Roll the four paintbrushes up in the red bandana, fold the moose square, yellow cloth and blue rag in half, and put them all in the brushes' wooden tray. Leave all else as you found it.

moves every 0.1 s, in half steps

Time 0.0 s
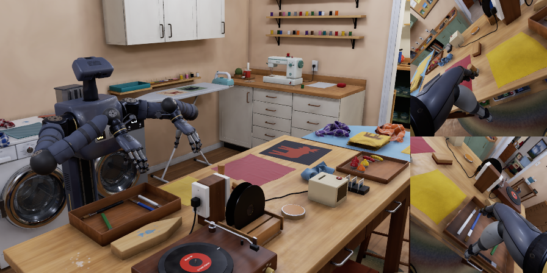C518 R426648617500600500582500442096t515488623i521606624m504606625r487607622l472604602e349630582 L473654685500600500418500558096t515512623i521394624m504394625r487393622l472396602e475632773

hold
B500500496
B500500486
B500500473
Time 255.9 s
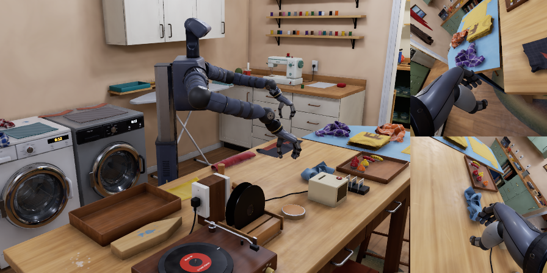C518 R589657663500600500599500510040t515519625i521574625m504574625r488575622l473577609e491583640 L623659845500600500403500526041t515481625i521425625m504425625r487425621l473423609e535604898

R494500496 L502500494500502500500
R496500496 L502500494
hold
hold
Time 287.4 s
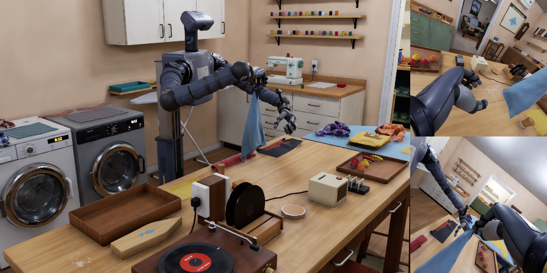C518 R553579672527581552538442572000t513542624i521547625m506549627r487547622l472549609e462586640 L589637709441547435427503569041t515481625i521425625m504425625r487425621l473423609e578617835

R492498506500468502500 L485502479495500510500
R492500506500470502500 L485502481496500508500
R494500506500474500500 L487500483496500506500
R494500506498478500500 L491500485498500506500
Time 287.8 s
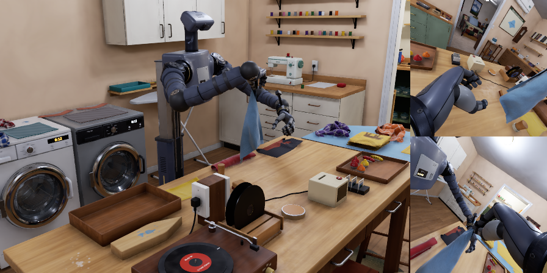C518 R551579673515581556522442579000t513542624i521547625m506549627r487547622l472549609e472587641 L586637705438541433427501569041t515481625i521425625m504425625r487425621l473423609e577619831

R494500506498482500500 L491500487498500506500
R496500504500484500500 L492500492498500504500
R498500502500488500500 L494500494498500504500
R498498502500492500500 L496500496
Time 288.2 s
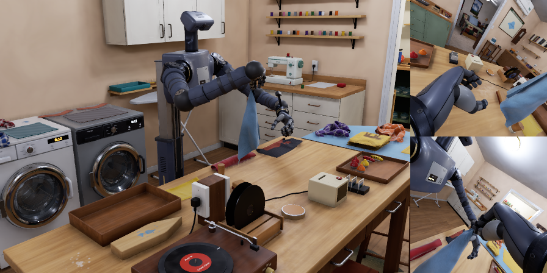C518 R550579674509582557513442581000t513542624i521547625m506550627r487547622l472549609e477587642 L585637703437538433427500569041t515481625i521425625m504425625r487425621l473423609e576621829

L498500498
hold
R500500500
hold
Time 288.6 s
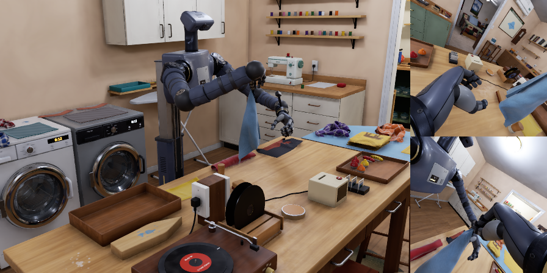C518 R550579674509582557512442581000t513542624i521547625m506550627r487547622l472549609e477587642 L585637702437538433427500569041t515481625i521425625m504425625r487425621l473423609e576621829

hold
L500500500
hold
hold
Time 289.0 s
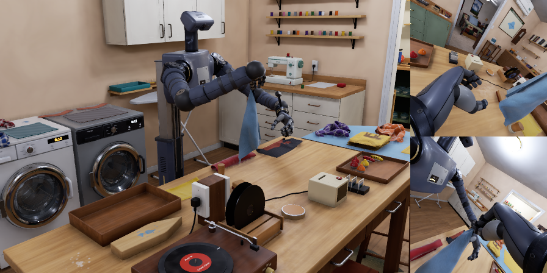C518 R550579674509582557512442581000t513542624i521547625m506550627r487547622l472549609e477587642 L585637702437538433427500569041t515481625i521425625m504425625r487425621l473423609e576621829

hold
hold
hold
hold
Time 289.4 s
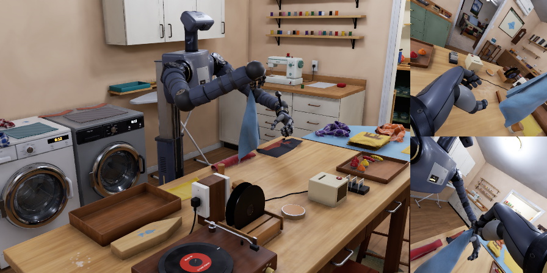C518 R550579674509582557512442581000t513542624i521547625m506550627r487547622l472549609e477587642 L585637702437538433427500569041t515481625i521425625m504425625r487425621l473423609e576621829

hold
hold
hold
hold
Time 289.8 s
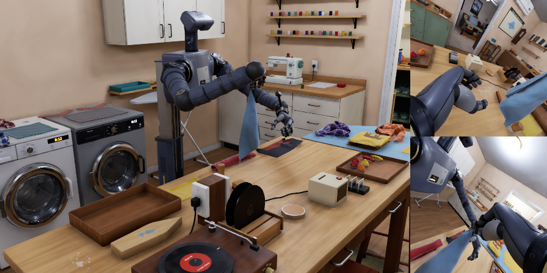C518 R550579674509582557512442581000t513542624i521547625m506550627r487547622l472549609e477587642 L585637702437538433427500569041t515481625i521425625m504425625r487425621l473423609e576621829

hold
hold
hold
hold
hold
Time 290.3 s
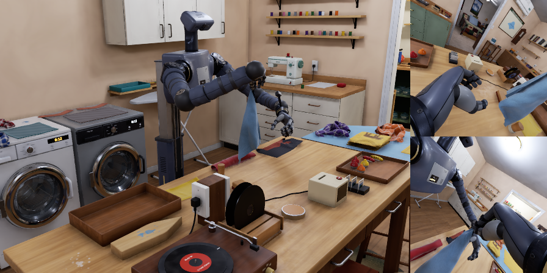C518 R550579674509582557512442581000t513542624i521547625m506550627r487547622l472549609e477587642 L585637702437538433427500569041t515481625i521425625m504425625r487425621l473423609e576621829

hold
hold
hold
Lt500498500i500501500r500501500
L496500494500504500500t500494500i500505500m500504500r500505500l500504500
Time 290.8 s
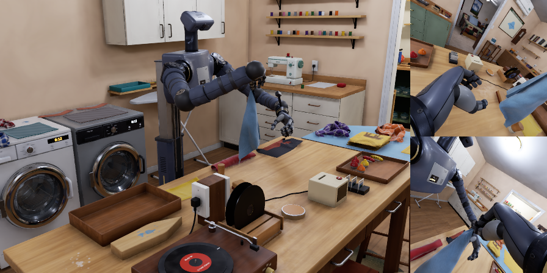C518 R550579674509582557512442581000t513542624i521547625m506550627r487547622l472549609e477587642 L585637702436538433427500569040t515480625i521426625m504425625r487426621l473423609e576621829

L493500488500508500500i500505500
L489498481500512500500t500495500i500505500m500504500r500505500l500504500
L485498475500518500500t500497500i500503500m500504500l500504500
L482498469500522500500t500494499i500504499m500501500
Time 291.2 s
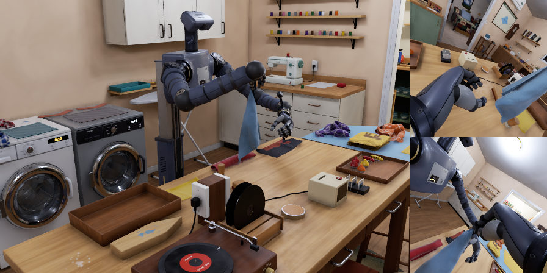C518 R550579674509582557512442581000t513542624i521547625m506550627r487547622l472549609e477587642 L582637698429538441436500577028t515474625i521432625m504431625r487432621l473429609e576622823

L478498465500526500500t500499500i500501500m500502500
L474500461500528500500
L474500459500528500500
L476498459500528500500
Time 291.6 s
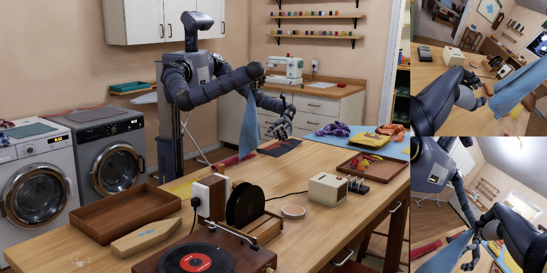C518 R550579674509582557512442581000t513542624i521547625m506550627r487547622l472549609e477587642 L576637690418537457454500589026t515473624i521433625m504432625r487432621l473430609e575622808

L478498463500526500500
L480498467500522500500
L481498473500518500500
L483498477500516498500
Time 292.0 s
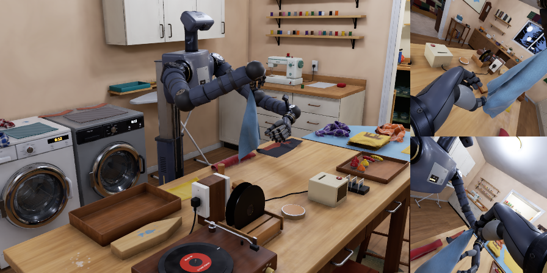C518 R550579674509582557512442581000t513542624i521547625m506550627r487547622l472549609e477587642 L571636683412537471469500595026t515473624i521433625m504432625r487432621l473430609e573618793

L487498481500514498500
L491500485500510500500
L495500490500506500500
L496500496500504500500
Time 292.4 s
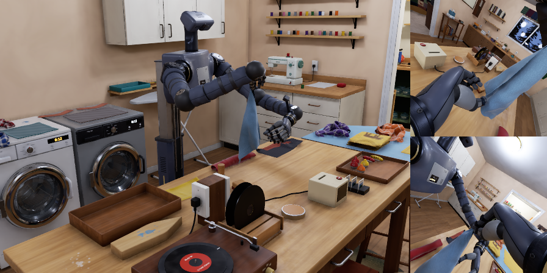C518 R550579674509582557512442581000t513542624i521547625m506550627r487547622l472549609e477587642 L569636680410538478476500597026t515473624i521433625m504432625r487432621l473430609e571615785

hold
hold
L500498500
hold
L496500496
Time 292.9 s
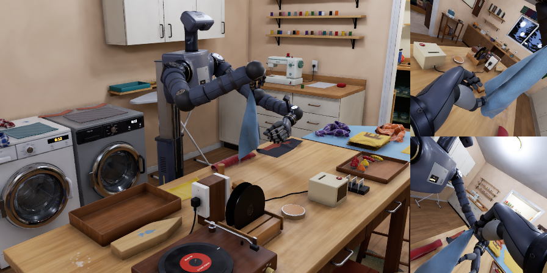C518 R550579674509582557512442581000t513542624i521547625m506550627r487547622l472549609e477587642 L569636680410537478477500597026t515473624i521433625m504432625r487432621l473430609e571614784

L492502494
L488504493
L486504493
L482504493
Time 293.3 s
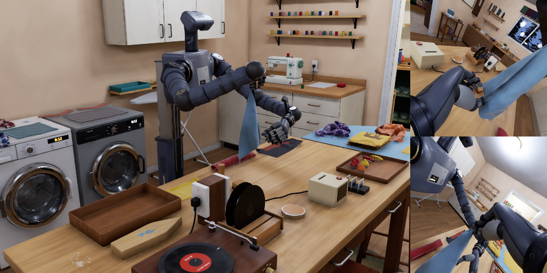C518 R550579674509582557512442581000t513542624i521547625m506550627r487547622l472549609e477587642 L567637678410537478477500597026t515473624i521433625m504432625r487432621l473430609e570615783

L482504495
L482502497
L482500501e505504512
L482500505
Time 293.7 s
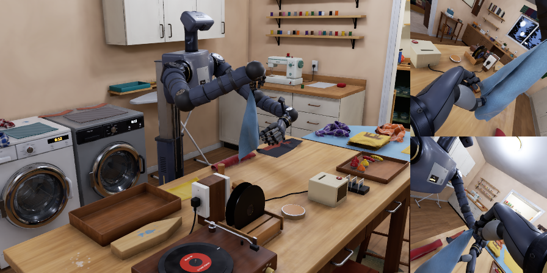C518 R550579674509582557512442581000t513542624i521547625m506550627r487547622l472549609e477587642 L562638678410538478477500597026t515473624i521433625m504432625r487432621l473430609e570616785

L486500505
L490500505
L494500506
L496500502
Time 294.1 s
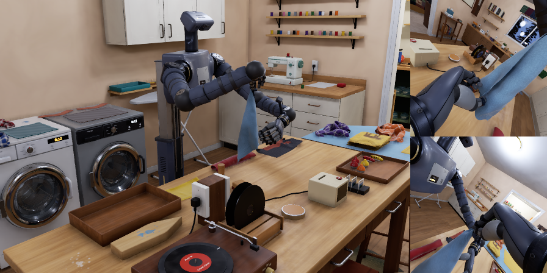C518 R550579674509582557512442581000t513542624i521547625m506550627r487547622l472549609e477587642 L560638679410537478476500597026t515473624i521433625m504432625r487432621l473430609e570618787

hold
hold
hold
hold
hold
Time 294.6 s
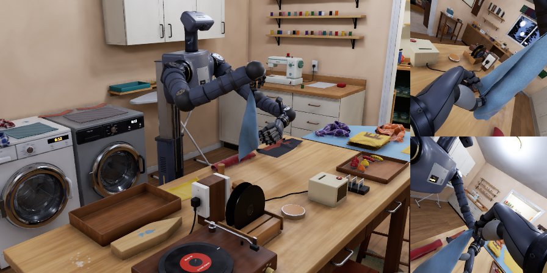C518 R550579674509582557512442581000t513542624i521547625m506550627r487547622l472549609e477587642 L560638679410537478476500597026t515473624i521433625m504432625r487432621l473430609e570618787

hold
hold
hold
L496500504
L492500506
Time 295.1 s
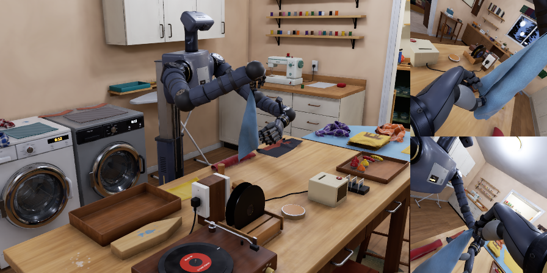C518 R550579674509582557512442581000t513542624i521547625m506550627r487547622l472549609e477587642 L560638679410537478477500597026t515473624i521433625m504432625r487432621l473430609e570618787

L488502507
L486500507
L486500503
L486502501
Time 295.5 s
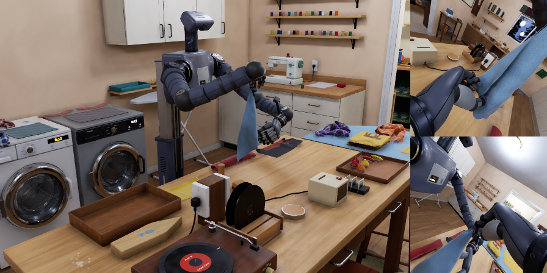C518 R550579674509582557512442581000t513542624i521547625m506550627r487547622l472549609e477587642 L557638680410538478476500597026t515473624i521433625m504432625r487432621l473430609e570620790

L486502497
L488502495
L488500495
L492500498
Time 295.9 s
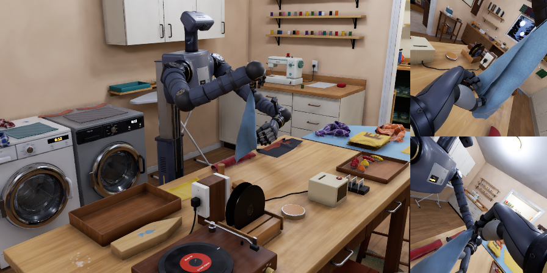C518 R550579674509582557512442581000t513542624i521547625m506550627r487547622l472549609e477587642 L554638679410537478476500597026t515473624i521433625m504432625r487432621l473430609e569621789

hold
hold
L500498500
hold
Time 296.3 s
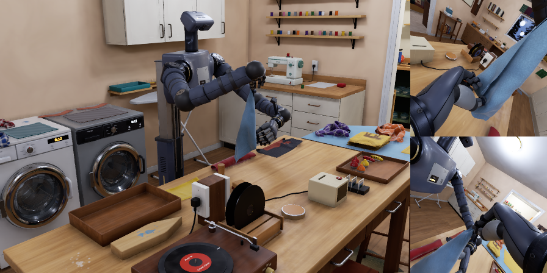C518 R550579674509582557512442581000t513542624i521547625m506550627r487547622l472549609e477587642 L554638679410537478476500597026t515473624i521433625m504432625r487432621l473430609e569621789

hold
hold
hold
hold
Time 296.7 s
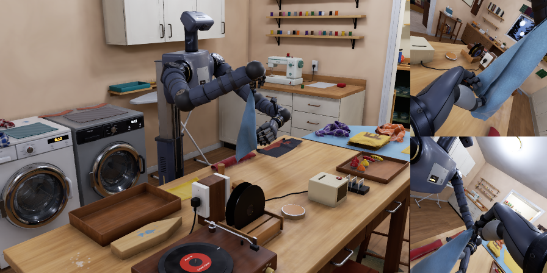C518 R550579674509582557512442581000t513542624i521547625m506550627r487547622l472549609e477587642 L554638679410537478477500597026t515473624i521433625m504432625r487432621l473430609e569621789

hold
hold
hold
hold
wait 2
